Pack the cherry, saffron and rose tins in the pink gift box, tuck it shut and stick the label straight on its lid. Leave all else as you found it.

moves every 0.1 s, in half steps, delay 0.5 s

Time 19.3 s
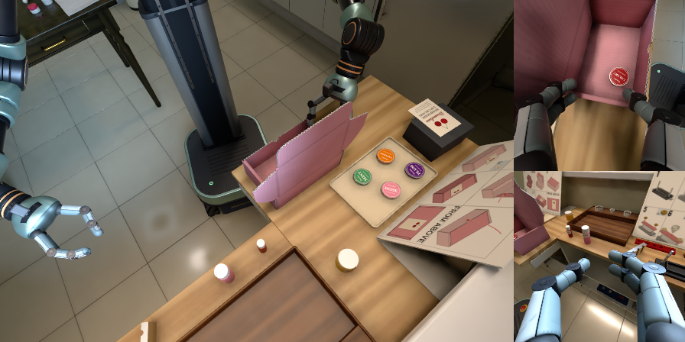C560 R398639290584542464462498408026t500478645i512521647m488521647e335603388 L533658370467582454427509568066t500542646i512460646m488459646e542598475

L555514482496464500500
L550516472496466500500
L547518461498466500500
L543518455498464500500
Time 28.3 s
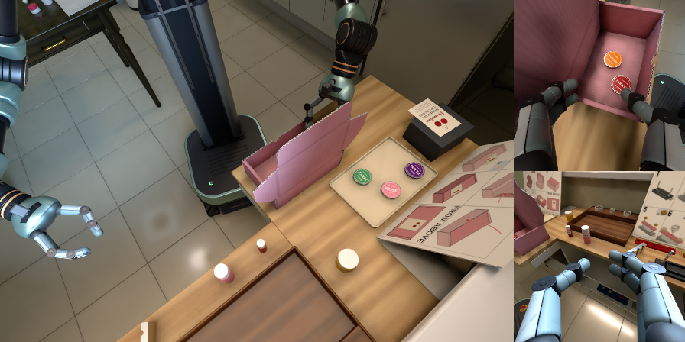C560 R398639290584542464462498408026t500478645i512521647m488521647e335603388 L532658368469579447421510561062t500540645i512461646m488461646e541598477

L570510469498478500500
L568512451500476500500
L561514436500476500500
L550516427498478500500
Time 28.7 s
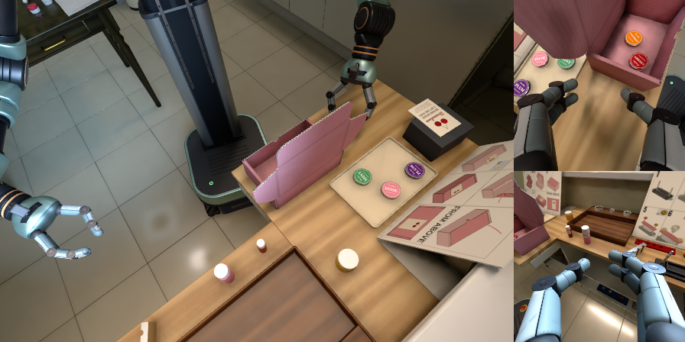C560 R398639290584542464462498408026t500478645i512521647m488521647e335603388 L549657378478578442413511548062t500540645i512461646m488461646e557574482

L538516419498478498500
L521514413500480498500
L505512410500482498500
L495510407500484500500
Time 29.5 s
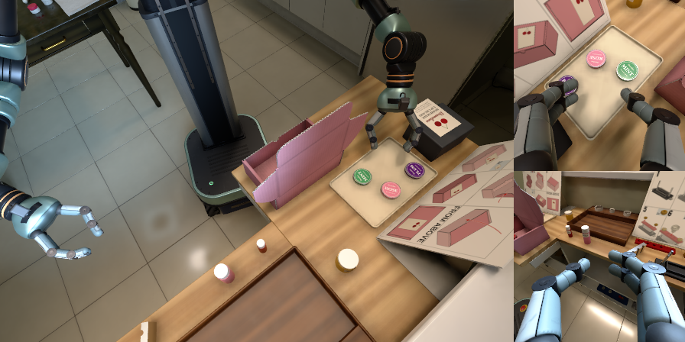C560 R398639290583542464461498408026t500478645i512521647m488521647e335603388 L574664354497577436402510517062t500540645i512461646m488461646e545601462

L500498502498500500500
hold
hold
L501520492
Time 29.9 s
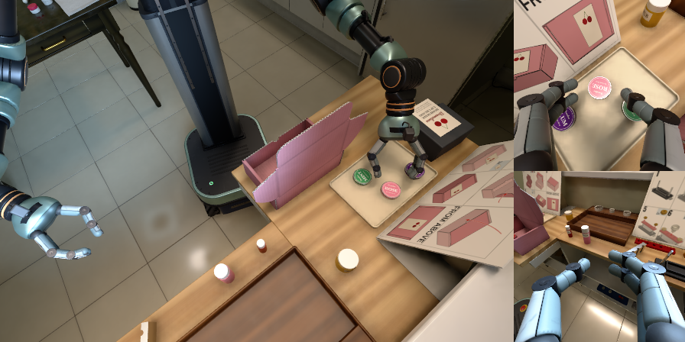C560 R398639290583542464461498408026t500478645i512521647m488521647e335603388 L573666336503577437401510508062t500540645i512461646m488461646e536609444

L501540486
L499542484
L499536486
L499528490
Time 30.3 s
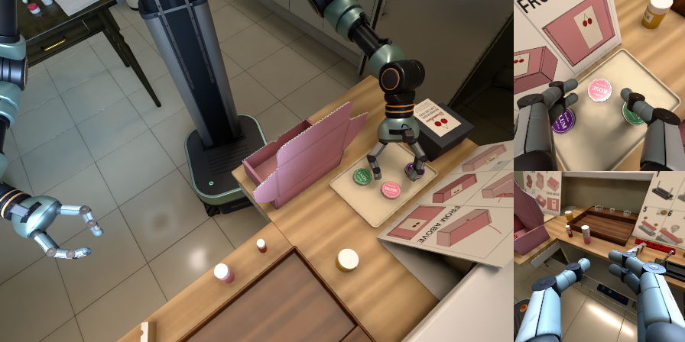C560 R398639290584542464461498408026t500478645i512521647m488521647e335603388 L573666336503577436401510507062t500540645i512461646m488461646e536609443

L501522492
L500510496
hold
hold
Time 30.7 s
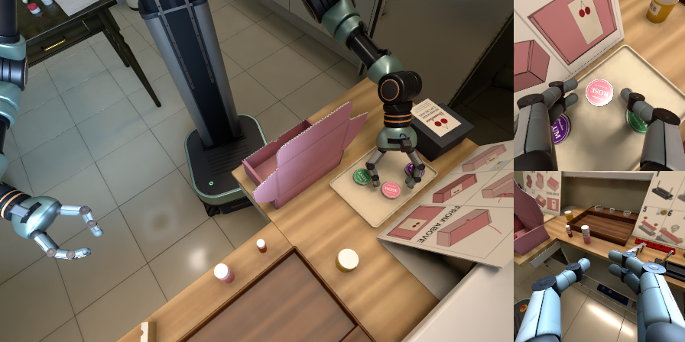C560 R398639290583542464461498408026t500478645i512521647m488521647e335603388 L573673333503577436401510508062t500540645i512461646m488461646e534610438

Lt500496500i500504500m500504500
Lt500488500i500512500m500512500
Lt500495500i500503500m500504500
Lt500496499i500503500m500503500
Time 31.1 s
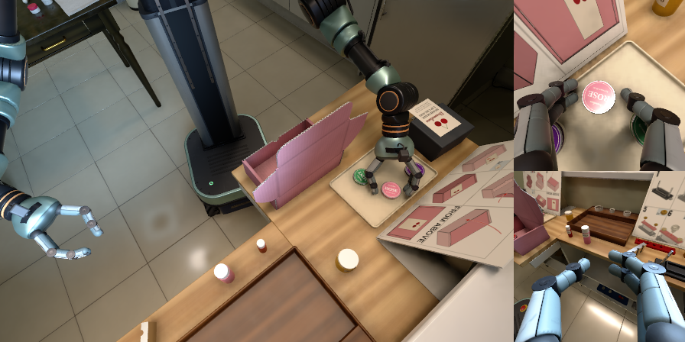C560 R398639290584542464461498408026t500478645i512521647m488521647e335603388 L573678330503577436401510508062t500540645i512461646m488461646e532610433

Lt500492498i500506499m500507499
Lt500486497i500512498m500511498
hold
Lt500488498i500508499m500513498
L500496502m500515498
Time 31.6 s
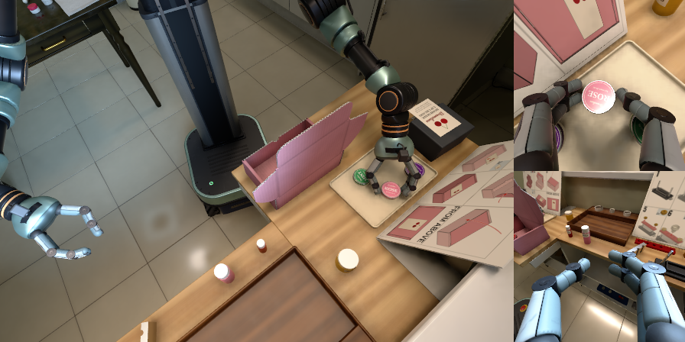C560 R398639290584542464461498408026t500478645i512521647m488521647e335603388 L573678331503577436401510508047t500532646i512468646m488468646e532610434

L500478504m500516497
L500458506t500489498i500503500m500517497
L499448508
L499454508t500491497i500501500m500514497
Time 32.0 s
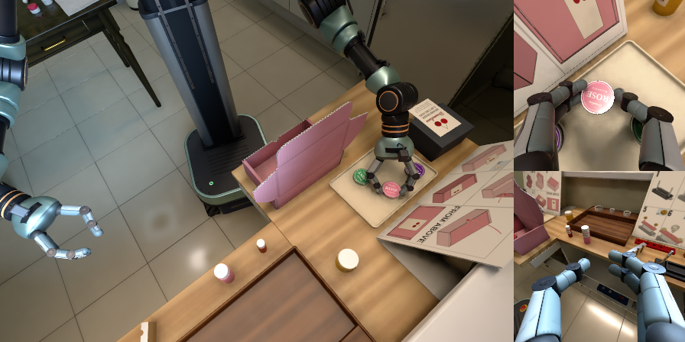C560 R398639290584542464461498408026t500478645i512521647m488521647e335603388 L573678331503577436401510508039t500528645i512477645m488467646e532610434

L500470506t500493498i500497501m500512498
L500486502t500496499i500495501m500511498
L500494500t500497499i500495501m500509498
Lm500509499
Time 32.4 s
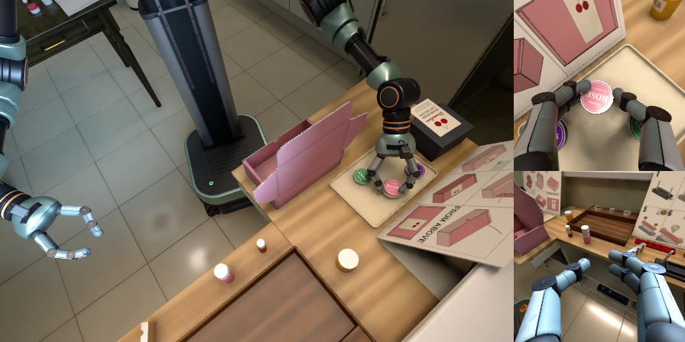C560 R398639290584542464462498408026t500478645i512521647m488521647e335603388 L573674331503577436401511507037t500527645i512481644m488467647e533610436

Lt500493498i500499500m500512498
Lt500489497i500504499m500515497
L499496510t500487497i500505499m500516497
L501490546500506500500
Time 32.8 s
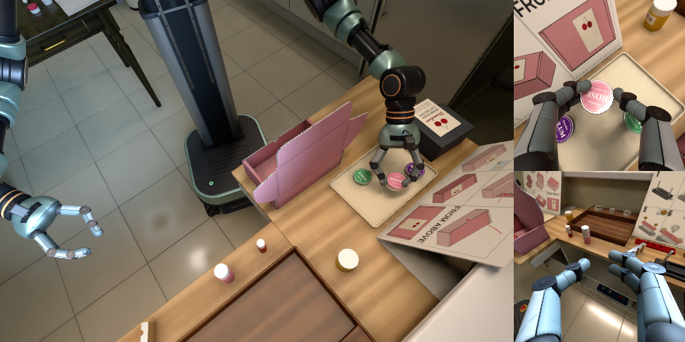C560 R398639290584542464462498408026t500478645i512521647m488521647e335603388 L573667332503577436401510507037t500528645i512480645m488467647e535609439

L502482584500514500500m500515497
L498476604498520500500t500491498i500499500m500513498
L490476602498520502500t500494499i500497501m500512498
L479478597498522502500t500496499i500496501m500510498
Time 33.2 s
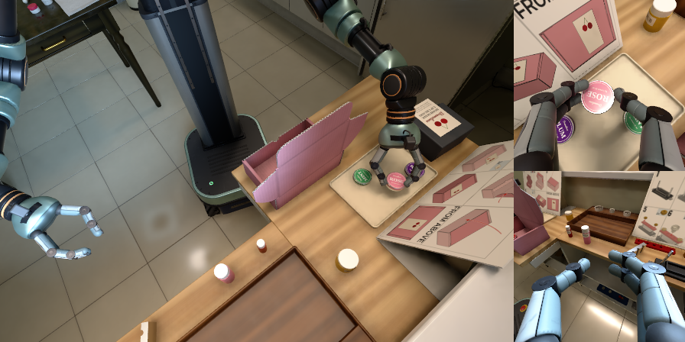C560 R398639290584542464461498408026t500478645i512521647m488521647e335603388 L573667332503577436401510507039t500529645i512478645m488468647e535609439

L467480590498526500500t500497499i500496501m500509498
L454480583500528500500i500496500
L444480574500528502500t500495499i500498500m500511498
L435484559498528502500t500491498i500502500m500512498
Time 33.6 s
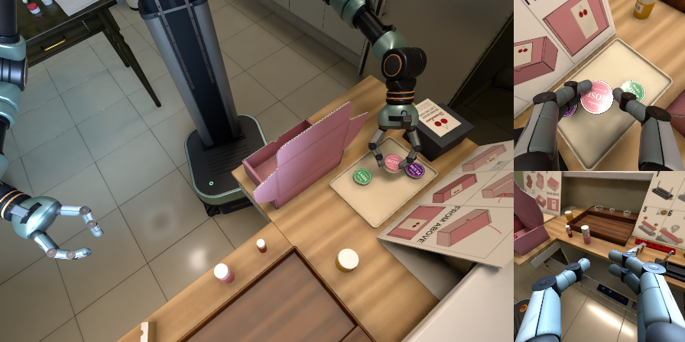C560 R398639290584542464462498408026t500478645i512521647m488521647e335603388 L573664347498577436402511516036t500527645i512482645m488467647e542604456

L429486541498528502500t500487497i500506499m500515497
L425490516500524502500
L420492492500522502500
L418496468498518500500t500491498i500499500m500513498
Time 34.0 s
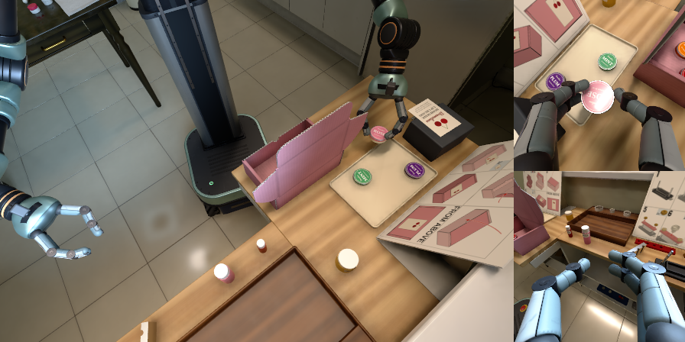C560 R398639290584542464462498408026t500478645i512521647m488521647e335603388 L566660367486576437406511534040t500529645i512477646m488468647e552587475

L415498454498516500500t500494498i500497500m500511498
L412498445500514500500t500496499i500495501m500509498
L414498443500514500500t500497499i500495501
L416500444500514500500t500495499i500498501m500511498
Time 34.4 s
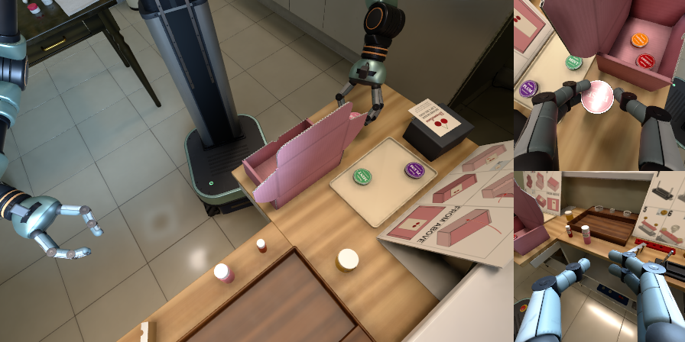C560 R398639290584542464462498408026t500478645i512521647m488521647e335603388 L550657376473576440415510551037t500528645i512481645m488468647e557577481

L414500443500516500500t500491498i500502500m500512498
L414500443500514500500t500487497i500505499m500515497
L418502446500514500500t500486497i500505499
L426510450500512502500t500488497i500503499m500514497
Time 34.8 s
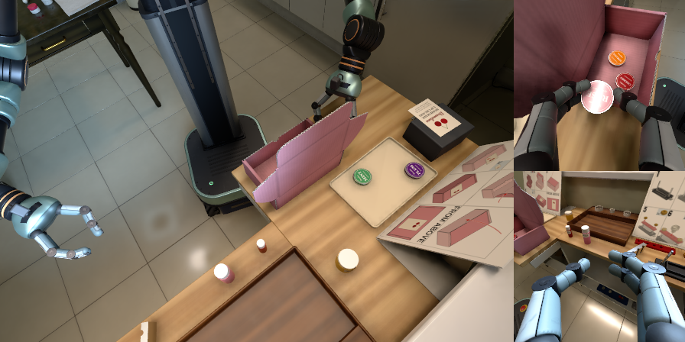C560 R398639290583542464461498408026t500478645i512521647m488521647e335603388 L531657367466575444422511562038t500529645i512479645m488467647e541598477

L437524457500510502500t500492498i500499500m500512498
L454544468500506500500t500495499i500497501m500511499
L471558480500504500500t500497499i500495501m500509498
L485564489t500498499i500495501m500509498
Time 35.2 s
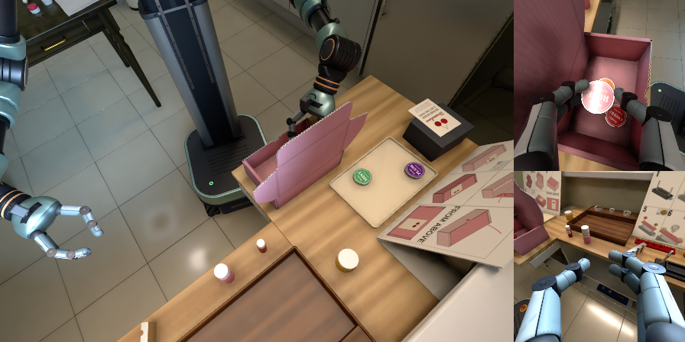C560 R398639290583542464461498408026t500478645i512521647m488521647e335603388 L515657355461575447428511569039t500529645i512478646m488468647e519615462

L492560493m500508499
L496546498t500495499i500499500m500509498
L500532500t500494499i500501500m500508499
L502516502t500498500i500501500m500502500
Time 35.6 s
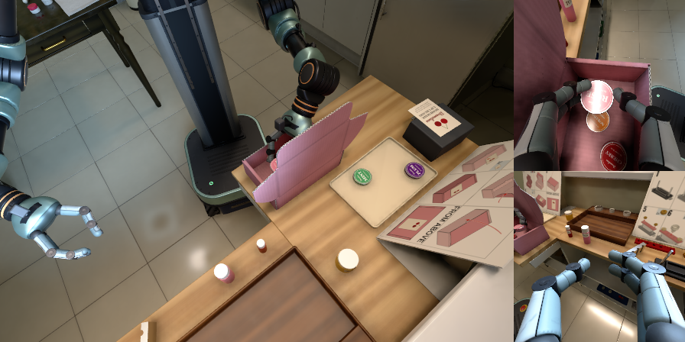C560 R398639290584542464461498408026t500478645i512521647m488521647e335603388 L498663344456575451435511575037t500528645i512480645m488467647e501620449

Lt500501500i500499500m500499500
Lt500502500i500497500m500498500
Lt500504500i500496500m500497500
Lt500505500i500495500m500496500
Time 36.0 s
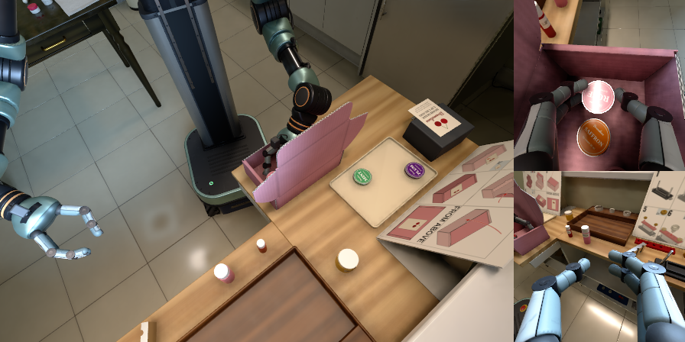C560 R398639290584542464461498408026t500478645i512521647m488521647e335603388 L496676342455575451435510576041t500530645i512476646m488468647e498621446

L500498502t500506500i500490501m500495500
Lt500504500m500498500
hold
Li500497500
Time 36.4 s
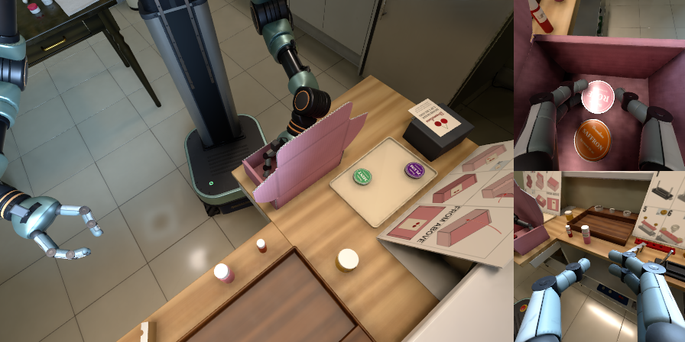C560 R398639290584542464461498408026t500478645i512521647m488521647e335603388 L496678342455575451435511575043t500531646i512476646m488467647e498621445

Li500498500
hold
hold
L500454502t500502500i500498500m500499500
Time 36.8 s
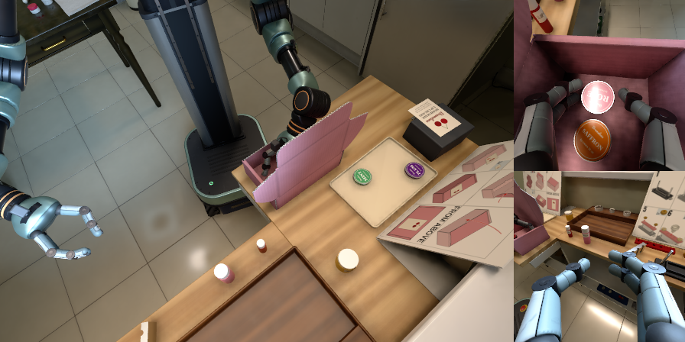C560 R398639290584542464461498408026t500478645i512521647m488521647e335603388 L496678342455575451435511575055t500537646i512467647m488462647e498621445

L500412504498502500500
L498408506498510500500i500498500
L495422508500518500500
L497440508500526500500
L497450508500534502500
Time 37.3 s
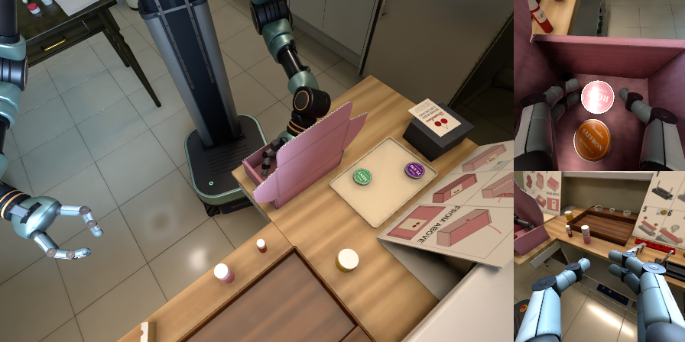C560 R398639290584542464461498408026t500478645i512521647m488521647e335603388 L496677342455575451435510575057t500537646i512464647m488463647e498621445

L495456508500536502500
L495460508500532502500
L498474506500520502500
L500488504500510500500
